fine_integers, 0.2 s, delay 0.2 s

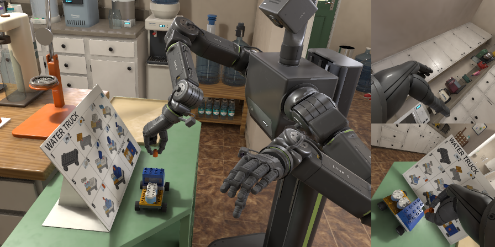R 487 75 154, -1 -3 -100, 100 0 -1, 5, tips 13 26 104, 13 49 105, 6 37 56, -8 35 50, -18 34 45. L 420 519 337, 66 56 -50, -38 -33 -87, 81, tips 13 10 103, 18 -89 104, 3 -90 105, -11 -90 102, -24 -88 86. Base. Camera 596 888 690, -21 -86 -47, -98 22 4
48679,7453,15357,22143,22067,-387,513,1316,2575,10403,1333,4947,10518,566,3749,5592,-805,3466,5012,-1786,3362,4528,41997,51927,33717,-19415,8975,-5216,8060,1270,1031,10332,1772,-8903,10426,334,-8953,10525,-1053,-9009,10211,-2366,-8790,8573,0,0,0

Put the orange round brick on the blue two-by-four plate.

48587,9418,14663,22065,22110,-258,0,1377,3113,10295,1417,4421,10382,563,3751,5586,-809,3477,5000,-1763,3364,4521,42002,51873,33729,-19402,8986,-5218,8060,1261,1028,10332,1776,-8898,10428,333,-8947,10526,-1057,-9014,10208,-2366,-8785,8576,0,0,4
